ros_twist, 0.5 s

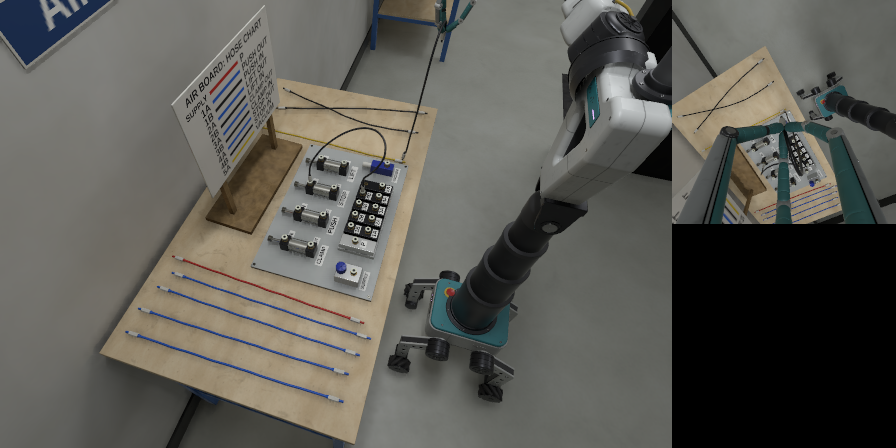R 360 -329 1304, 0 0 -100, -51 86 0, 4, tips 0 -7 200, 7 4 200, -8 4 201. Base. Camera 331 692 1841, 17 -53 -83, -95 -30 -1

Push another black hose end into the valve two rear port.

twist: {linear: {x: -0.032, y: 0.241, z: -0.017}, angular: {x: 0.01, y: 0.04, z: 1.21}}
gripper: {position: 0.000}
thumb: {thumb_x: 0.000, thumb_y: 0.000, thumb_z: 0.000}
index: {index_x: 0.000, index_y: 0.000, index_z: 0.000}
middle: {middle_x: 0.000, middle_y: 0.000, middle_z: 0.000}
cmd_vel: {linear: {x: 0.000, y: 0.000}, angular: {z: 0.000}}
